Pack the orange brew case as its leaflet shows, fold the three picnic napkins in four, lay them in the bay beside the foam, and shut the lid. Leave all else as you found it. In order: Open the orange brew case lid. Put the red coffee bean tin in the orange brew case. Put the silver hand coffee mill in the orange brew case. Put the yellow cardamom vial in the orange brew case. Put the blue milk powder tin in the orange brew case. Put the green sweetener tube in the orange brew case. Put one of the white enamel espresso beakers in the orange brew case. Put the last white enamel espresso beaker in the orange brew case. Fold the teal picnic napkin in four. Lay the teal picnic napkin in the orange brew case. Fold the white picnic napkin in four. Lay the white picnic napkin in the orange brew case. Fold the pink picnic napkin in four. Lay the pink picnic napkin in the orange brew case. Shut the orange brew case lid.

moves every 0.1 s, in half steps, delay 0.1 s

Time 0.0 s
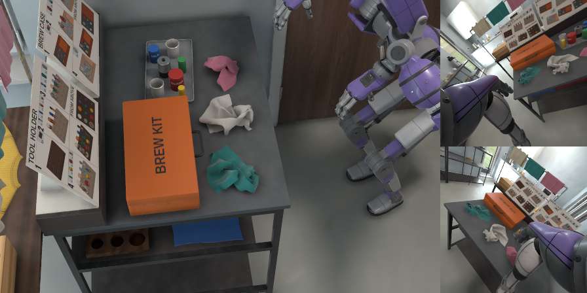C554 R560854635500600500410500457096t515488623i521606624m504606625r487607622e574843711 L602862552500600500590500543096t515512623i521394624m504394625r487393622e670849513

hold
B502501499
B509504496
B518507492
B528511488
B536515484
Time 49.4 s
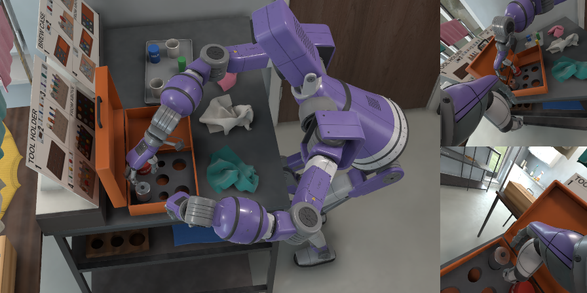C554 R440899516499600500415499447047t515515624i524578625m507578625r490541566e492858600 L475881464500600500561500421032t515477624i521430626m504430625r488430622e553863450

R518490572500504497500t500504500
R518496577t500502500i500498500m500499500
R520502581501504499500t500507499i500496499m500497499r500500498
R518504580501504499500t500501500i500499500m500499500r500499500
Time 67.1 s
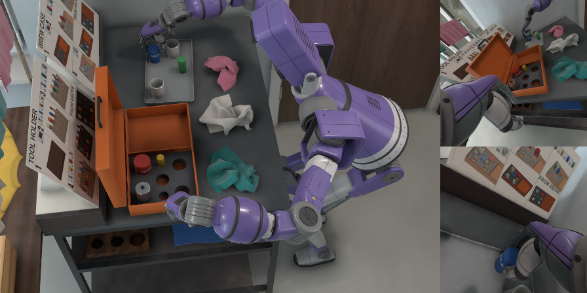C554 R434915664500600500402500521037t515520624i523572625m506572625r490540564e529870688 L475881464500600500561500421032t515477624i521430626m504430625r488430622e553863450

Rt501517497i499491499m500492498r500500497
Rt501516497m500491498
Rr500500497
Ri499491498r500501497
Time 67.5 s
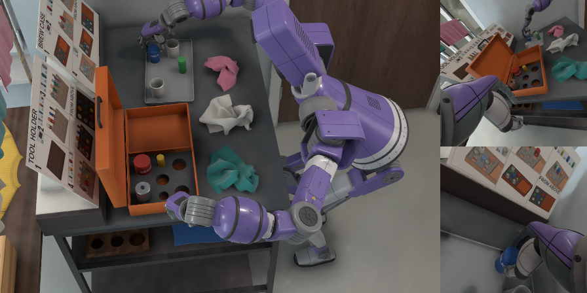C554 R434915664499600500402500521036t515521624i524572626m506572625r490541561e529870688 L475881464500600500561500421032t515477624i521430626m504430625r488430622e553863450

hold
R500498500
R500486500i499492498r500501498
R500468500
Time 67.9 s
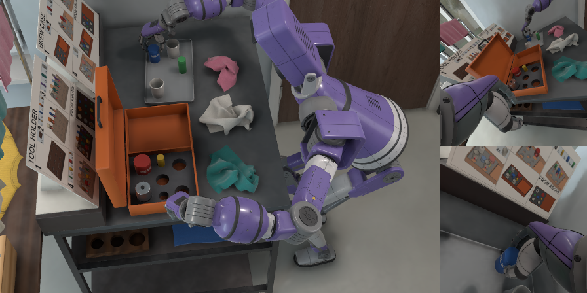C554 R435915664500600500402500521035t515521624i524571625m507572625r490542558e529870688 L475881464500600500561500421032t515477624i521430626m504430625r488430622e553863450

R500444500
R500426497
R501422487500498500500
R503434473501496499500
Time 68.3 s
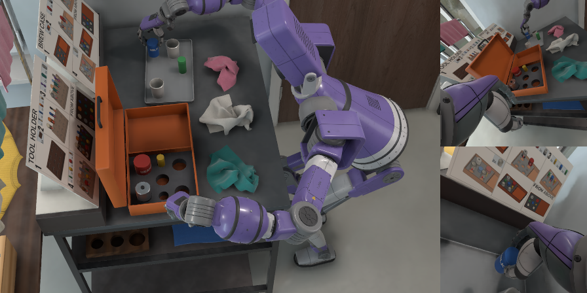C554 R435902664499600500402499521035t515521624i524571625m507572625r490542556e528867687 L475881464500600500561500421032t515477624i521430626m504430625r488430622e553863450

R506452453501496499500e484476488 Le499500501
R506464432500496500500
R509480418500496500500
R509494418499494499500
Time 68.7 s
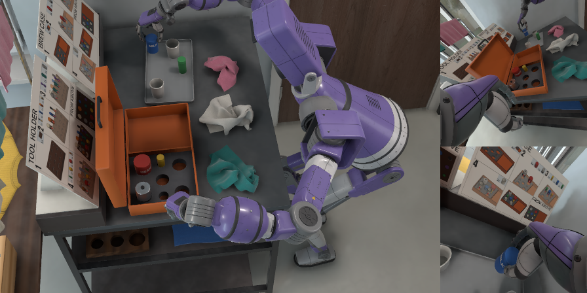C554 R436893653499600500402499519035t515521624i524571625m507572625r490542556e524863684 L475881464500600500561500421032t515477624i521430626m504430625r488430622e553863450

R510500416499492499500
R509500418500492500500
R510500413500492500500
R510500416500492500500e471484473
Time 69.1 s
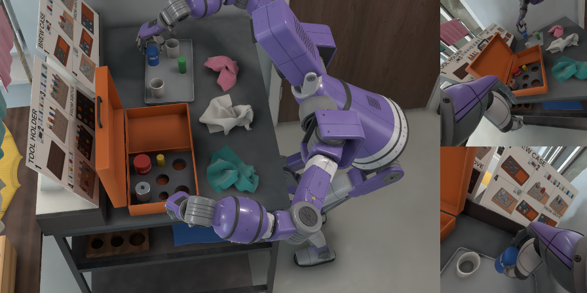C554 R438893636500600500401500513035t515521624i524571625m507572625r490542556e518862679 L475881464500600500561499421032t515477624i521430626m504430625r488430622e553863450

R510500416500494500500
R510498416500494500500
R509500418499492499500
R509500418499492499500
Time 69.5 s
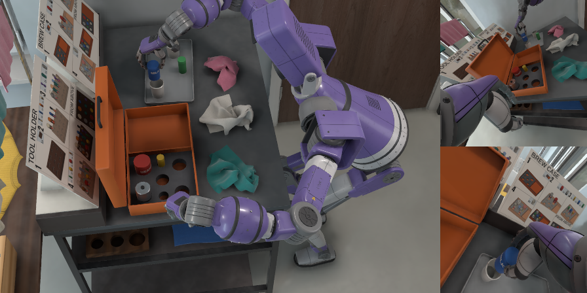C554 R440893618500600500400500509035t515521624i524571625m507572625r490542556e511859673 L475880464500600500561500421032t515477624i521430626m504430625r488430622e553863450

R509500418500494500500
R510500416500494500500
R510500416500492500500
R510500416500492500500
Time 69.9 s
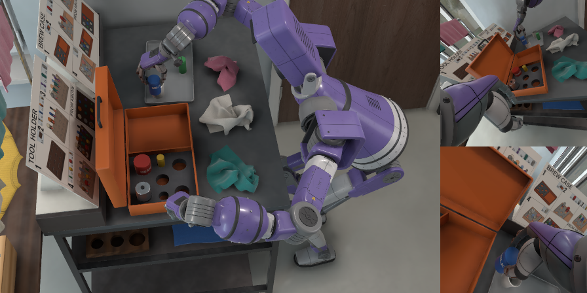C554 R442893601500600500400500504035t515521624i524571625m507572625r490542556e504857663 L475881464500600500561500421032t515477624i521430626m504430625r488430622e553863450

R509500418500492500500e470484447
R510498416500492500500
R510498416499494501500
R510500419499494501500
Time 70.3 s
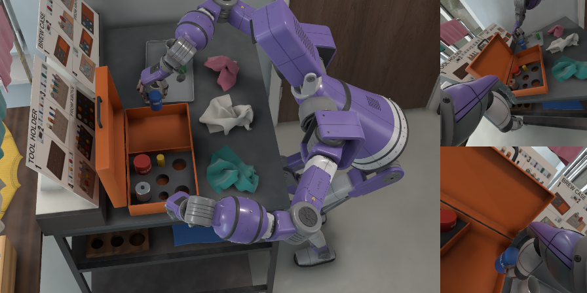C554 R444893583500600500400500498035t515521624i524571625m507572625r490542556e497854652 L475881464500600500561500421032t515477624i521430626m504430625r488430622e553863450

R509500418500492500500
R510498416500492500500
R510500416500494500500
R510500416499494501500
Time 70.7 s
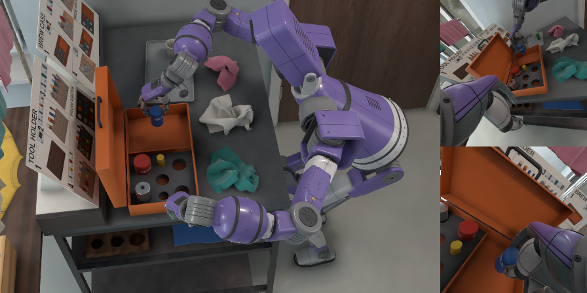C554 R446893566500600500400500493035t515521624i524571625m507572625r490542556e493853638 L475881464500600500561500421032t515477624i521430626m504430625r488430622e553863450

R509500418499492501500
R509500418499492499500
R511500415499492499500
R511500415500494500500
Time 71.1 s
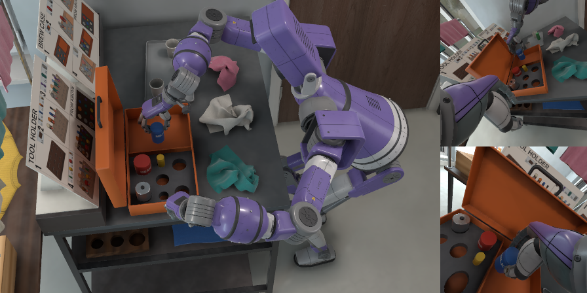C554 R448893549501600500401501488035t515521624i524571625m507572625r490542556e490853624 L475881464500600500561499421032t515477624i521430626m504430625r488430622e553863450

R510498416500494503500
R507500419499492501500
R509514423
R508530433500496500500t500517496m499493498r500501499
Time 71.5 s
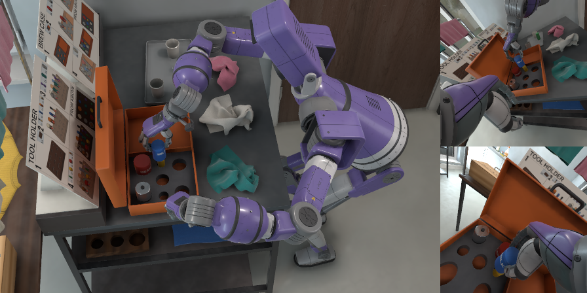C554 R450893532500600500401500483035t515521624i524571625m507572625r490542556e491853608 L475881464500600500561500421032t515477624i521430626m504430625r488430622e553863450

R506548453
R503554476499498501500
R503548491
R500536497
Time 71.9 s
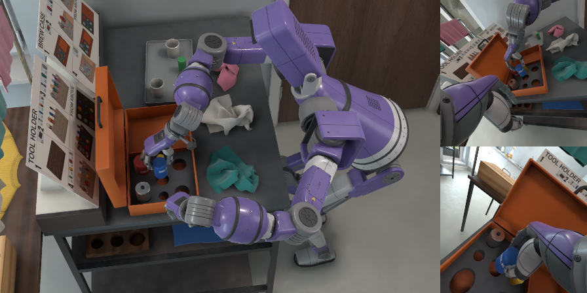C554 R451903523500600500402500482035t514521624i524571625m506572625r490543555e491858602 L475881464500600500561500421032t515477624i521430626m504430625r488430622e553863450

R500516500
R500506500
hold
hold
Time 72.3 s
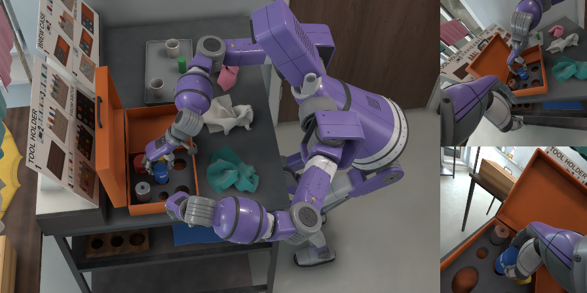C554 R451906523500600500402500482035t514521624i524571625m506572625r490543555e491859602 L475881464500600500561500421032t515477624i521430626m504430625r488430622e553863450

R501506501
R503510503
R501512501
R500510500
